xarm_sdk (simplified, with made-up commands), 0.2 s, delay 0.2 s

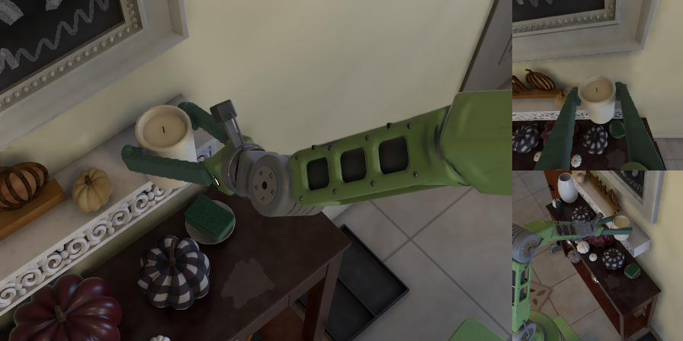R 799 145 1211, 84 -4 -55, -5 -100 0, 93. Camera 275 494 2125, 35 -38 -86, -74 -67 -1
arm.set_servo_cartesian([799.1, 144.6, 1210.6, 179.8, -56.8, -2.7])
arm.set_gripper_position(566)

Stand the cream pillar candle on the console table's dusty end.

arm.set_servo_cartesian([733.4, 118.4, 1180.5, 179.8, -56.5, -2.8])
arm.set_gripper_position(427)
